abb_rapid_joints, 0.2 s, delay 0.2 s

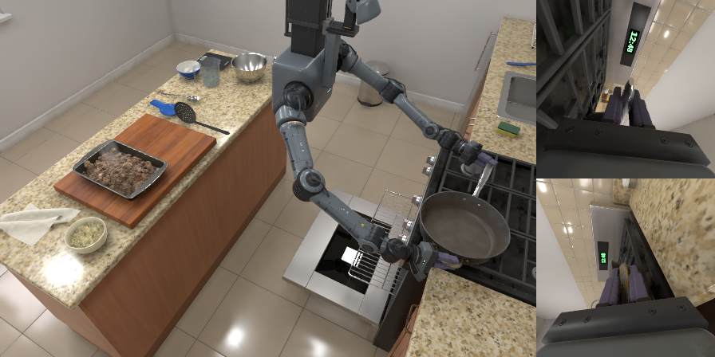R joints 59 52 -78 53 8 22 -29, 769 -456 1010, 92 36 -18, -5 -33 -94, 18. L joints 56 17 -68 54 13 -1 -28, 825 66 1051, 90 -43 1, 1 6 100, 18. Torso joints 526. Base. Camera 557 -1341 2130, -34 61 -72, 88 48 -2
T_ROB_R: MoveAbsJ [58.7,52.3,-77.7,52.6,7.9,22.5,-28.8], vmax, fine, tool0;
T_ROB_R: g_MoveTo 17.8;
T_ROB_L: MoveAbsJ [56.2,17.3,-67.5,54.0,13.5,-0.5,-28.2], vmax, fine, tool0;
T_ROB_L: g_MoveTo 17.8;
Set_torso [526.3];
Set_base [0.0,0.0,0.0];

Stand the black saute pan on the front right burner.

T_ROB_R: MoveAbsJ [58.7,51.9,-78.2,52.9,8.5,22.2,-30.3], vmax, fine, tool0;
T_ROB_R: g_MoveTo 45.6;
T_ROB_L: MoveAbsJ [56.2,17.0,-67.9,53.9,13.4,-0.2,-28.6], vmax, fine, tool0;
T_ROB_L: g_MoveTo 45.8;
Set_base [-0.1,0.0,0.0];
